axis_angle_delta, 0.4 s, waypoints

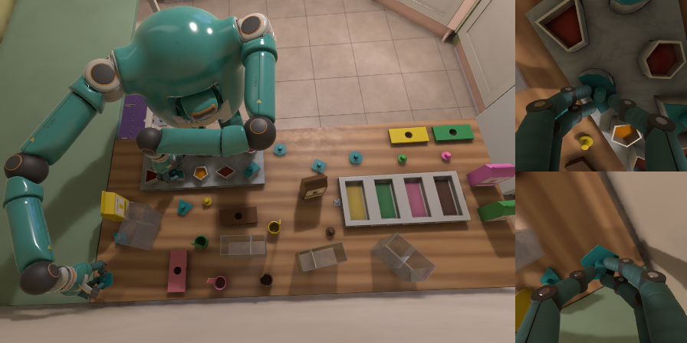R 576 -433 944, 1 0 -100, 72 -69 1, 5, tips 0 -14 145, 12 11 147, -12 5 145. L 295 -151 921, 1 -4 -100, -71 71 -3, 17, tips 0 17 145, 12 -20 147, -12 -13 146. Base. Camera 732 74 1841, -36 5 -93, 29 96 -6

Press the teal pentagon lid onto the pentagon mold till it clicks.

right position: -0.6 11.9 4.6; rotation: 0.02 0.25 -0.97 2.1; gripper: 0.0; thumb: 0.0 0.4 -0.1; index: 0.0 -0.6 -0.2; middle: 0.0 0.0 0.0
left position: 0.2 0.3 2.6; rotation: -0.32 0.91 0.28 0.1; gripper: 3.6; thumb: 0.0 1.0 0.1; index: 0.0 -0.7 0.0; middle: 0.0 -1.3 0.1
base: 0.0 0.0 0.0
